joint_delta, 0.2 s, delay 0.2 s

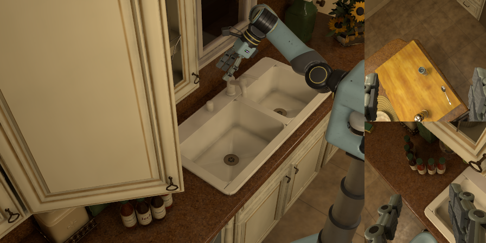R joints 45 112 127 98 -100 -111, 298 -488 1571, 49 -37 -79, -66 -75 -6, 60. L joints 22 121 78 -46 80 -49, 391 573 1655, 64 -19 -75, -55 -79 -28, 104. Torso joints 688. Camera 1219 226 2442, -51 -52 -69, -67 74 -7

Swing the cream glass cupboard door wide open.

R373550481440472620500 L499501500501500500500
